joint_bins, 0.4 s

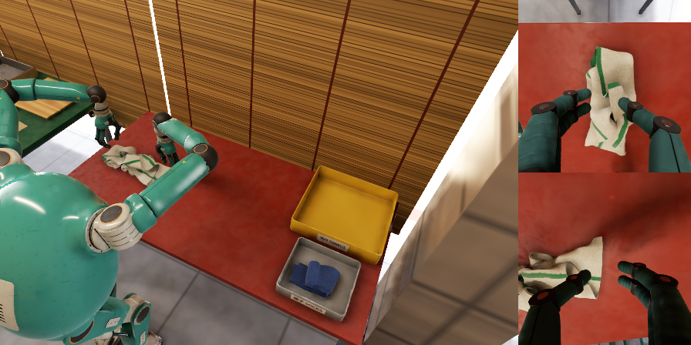R joints 114 44 -84 90 -82 79 -4, 517 -28 89, 1 6 -100, -26 -96 -6, 38, tips 0 -28 145, 12 27 147, -12 27 147. L joints 118 77 -93 107 -76 80 50, 488 248 125, -1 1 -100, 100 -4 -1, 38, tips 0 28 145, 12 -27 147, -12 -27 147. Torso joints 415. Base. Camera -273 -803 1135, 64 28 -72, 45 -89 4

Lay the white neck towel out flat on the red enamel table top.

127 111 126 109 126 125 140 76 128 128 128 128 128 128 128 128 128 135 119 119 118 131 123 161 78 128 128 128 128 128 128 128 128 128 127 128 128 128
